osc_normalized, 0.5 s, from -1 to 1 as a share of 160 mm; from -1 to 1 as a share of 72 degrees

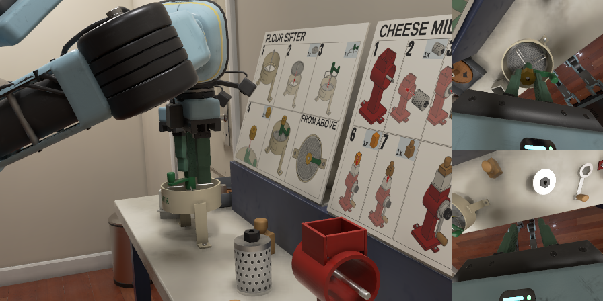R 452 -164 187, 0 1 -100, -2 -100 -1, 42. L 500 73 152, 0 0 -100, -84 -54 0, 27. Base. Camera 207 -1016 388, 32 93 -19, 94 -33 -5

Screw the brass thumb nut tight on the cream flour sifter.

[0.000, 0.000, 0.000, 0.000, 0.000, 0.000, 0.23, 0.000, -0.001, 0.000, 0.006, 0.003, 0.081, 0.29, 0.000, 0.000, 0.000]
